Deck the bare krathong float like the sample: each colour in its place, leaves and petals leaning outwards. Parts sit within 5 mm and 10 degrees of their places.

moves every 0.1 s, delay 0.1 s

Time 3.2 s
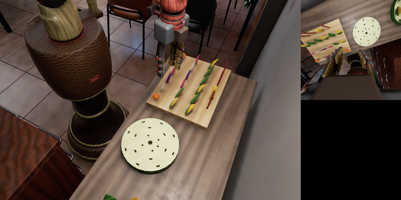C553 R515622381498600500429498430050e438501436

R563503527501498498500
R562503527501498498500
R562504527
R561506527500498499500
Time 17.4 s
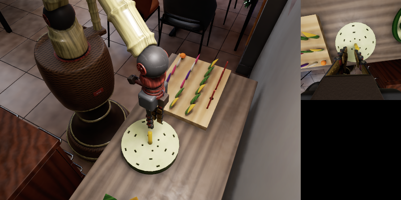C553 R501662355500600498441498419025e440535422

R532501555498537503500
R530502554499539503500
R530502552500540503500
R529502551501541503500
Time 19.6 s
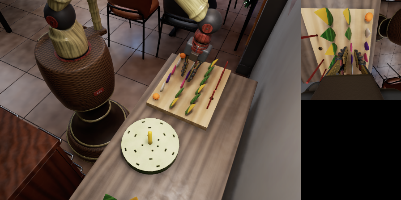C553 R538671418486599507413484546022e465542442

hold
hold
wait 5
R498502501
R497508501
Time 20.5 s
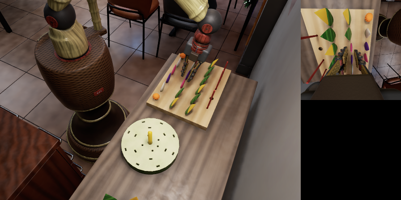C553 R538671418486599507413484546022e465542442

R496518503500500501500
R495524503
R494528503
R494527502
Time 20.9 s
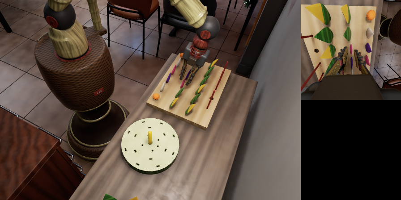C553 R537679419485599507413483546022e467545442

R494521502
R496514502
R497507501
R498504501500501500488
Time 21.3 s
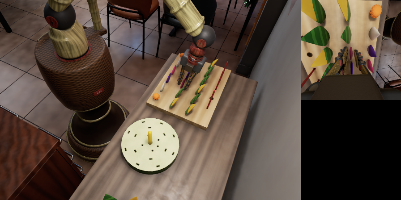C553 R535687420485599507413483546022e470548441

hold
R498499500500500500500
hold
hold
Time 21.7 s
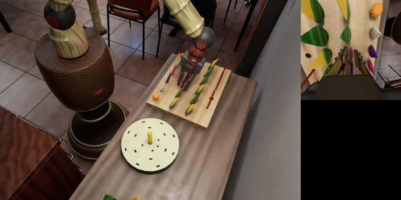C553 R535688420485599507413483547021e471549441

R499498500
hold
hold
hold
R499494500
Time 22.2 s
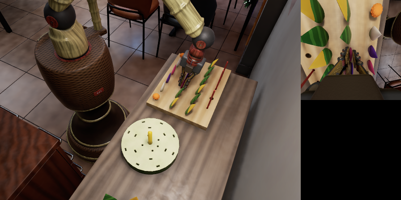C553 R535688420485599507413483547011e471549441

R499490500
R498487500
R498485500
R500478500
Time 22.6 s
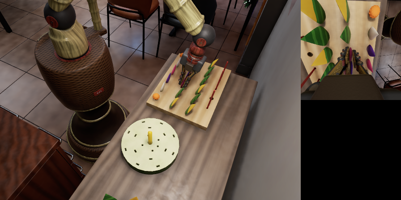C553 R535685420485599507413483547010e470548441

R502469498
R502459495500499500500
R501452488500496500500
R495455475500491500500
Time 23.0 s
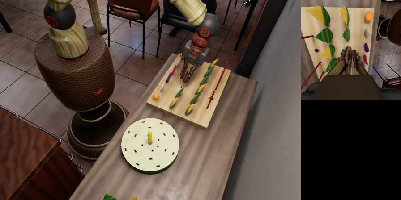C553 R536672418485599507413484546010e466543442

R487465461500485500500
R479479447500478500500
R475489439500471500500
R471496436500467500500
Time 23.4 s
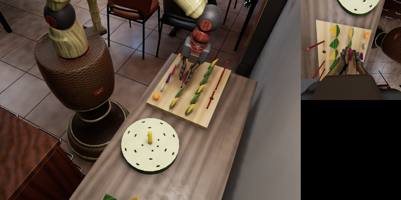C553 R531660402484599504404484524010e459538439

R471498436499465500500
R470502436499465500500
R471506437499466500500
R473516442499470500500
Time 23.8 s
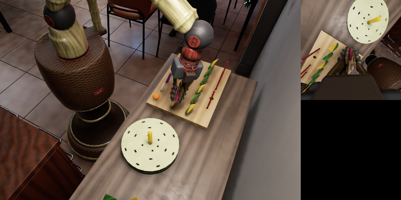C553 R520661376485599497404485477010e455538430

R477525450499476500500
R483533464499484500500
R490534478499490500500
R495529490
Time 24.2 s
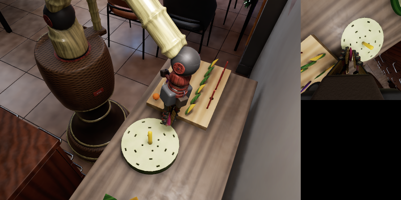C553 R512671358486599493414485450010e454543420

R497521497
R498512500
R498506501
R499502500
